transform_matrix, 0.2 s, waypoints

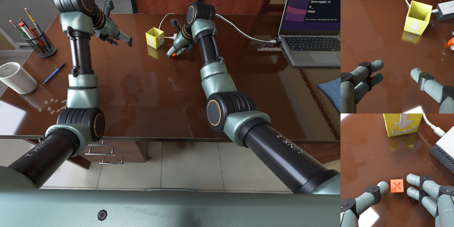R 722 -4 775, 34 34 -88, 72 -70 0, 28, tips 0 -23 144, 12 23 146, -12 23 146. L 688 201 856, 50 -21 -84, -37 -93 0, 43, tips 0 30 145, 12 -29 147, -12 -30 147. Camera 122 2 1259, 51 1 -86, 2 -100 0
right matrix: 0.613 0.716 0.335 0.722 0.630 -0.698 0.340 -0.004 0.477 0.003 -0.879 0.775; gripper: 0.028; thumb: 0.000 -0.023 0.144; index: 0.012 0.023 0.146; middle: -0.012 0.023 0.146
left matrix: 0.779 -0.371 0.505 0.688 -0.309 -0.928 -0.206 0.201 0.545 0.005 -0.838 0.856; gripper: 0.043; thumb: 0.000 0.030 0.145; index: 0.012 -0.029 0.147; middle: -0.012 -0.030 0.147

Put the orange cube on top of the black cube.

right matrix: 0.612 0.716 0.336 0.723 0.630 -0.698 0.340 -0.004 0.478 0.003 -0.878 0.772; gripper: 0.034; thumb: 0.000 -0.026 0.145; index: 0.012 0.024 0.146; middle: -0.012 0.024 0.146
left matrix: 0.775 -0.383 0.503 0.688 -0.317 -0.924 -0.216 0.201 0.547 0.008 -0.837 0.856; thumb: 0.000 0.031 0.146; middle: -0.012 -0.031 0.147
